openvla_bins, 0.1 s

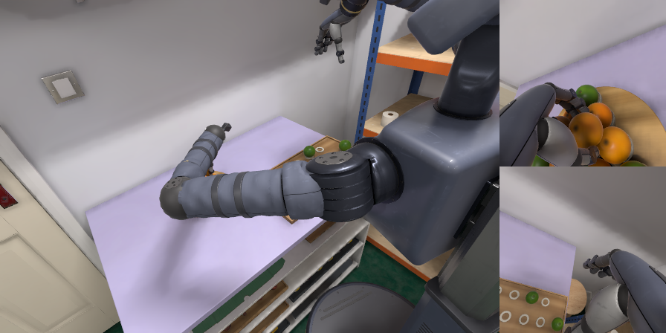R 246 -346 803, 11 78 62, -38 -54 75, 96, tips 15 -12 123, 21 106 124, 4 106 125, -13 107 122, -28 104 102. L -177 23 1009, 12 78 62, 88 21 -43, 46, tips 14 -17 124, 24 -78 126, 6 -78 126, -10 -43 56, -22 -42 51. Base. Camera 706, -11 -78 -62

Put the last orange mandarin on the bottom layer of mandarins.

128 128 128 128 128 128 255 128 128 128 128 128 128 128 128 128 128 128 128 128 128 128 128 127 127 128 128 128 139 128 129 128 128 126 128 128 126 128 128 128 128 128 128 128 128 128 128
